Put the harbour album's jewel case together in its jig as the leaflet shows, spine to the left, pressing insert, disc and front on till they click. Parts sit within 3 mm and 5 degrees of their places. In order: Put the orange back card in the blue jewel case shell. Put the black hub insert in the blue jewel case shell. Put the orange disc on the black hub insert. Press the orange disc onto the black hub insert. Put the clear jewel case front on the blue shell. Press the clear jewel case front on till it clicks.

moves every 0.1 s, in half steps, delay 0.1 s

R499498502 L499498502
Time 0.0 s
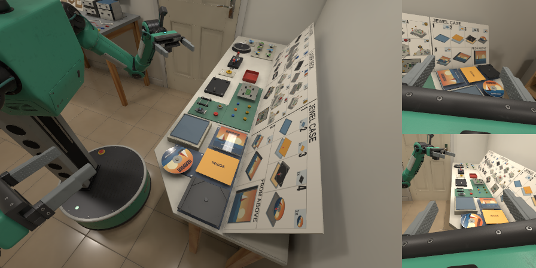C549 R446568296550507586584473454110e363637266 L484575423561507421421496439110e408642509

B501504496
B503513487
B507526475
L498500509 B511539463
B514549453
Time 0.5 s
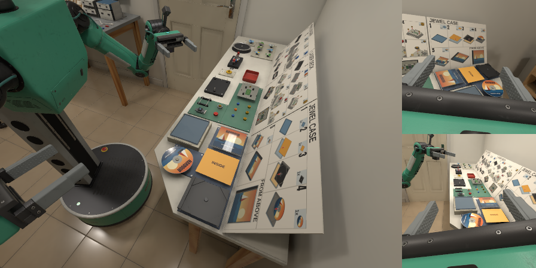C549 R441569299556507583581474448110e357637275 L488575422556508417417496444110e418642515

B517555447
B518559443
B518559442
B517557444
R496498501 B515551450
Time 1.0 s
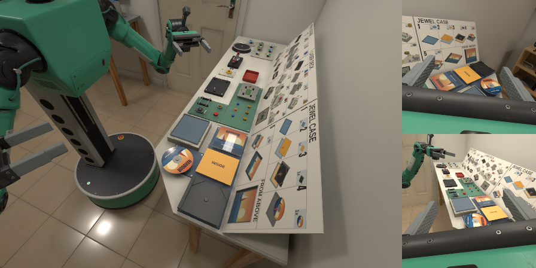C549 R429568312572507569568473432110e341637306 L501575423537508407407496463110e451642527

B513543459
B509532469
B505519481
B502507493
hold
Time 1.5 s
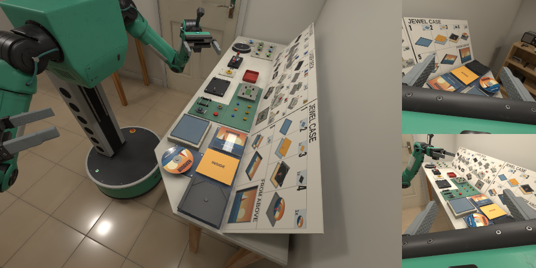C549 R425568320578507562561473426110e336637322 L507575423528507404404495472110e468642530

hold
hold
hold
hold
hold
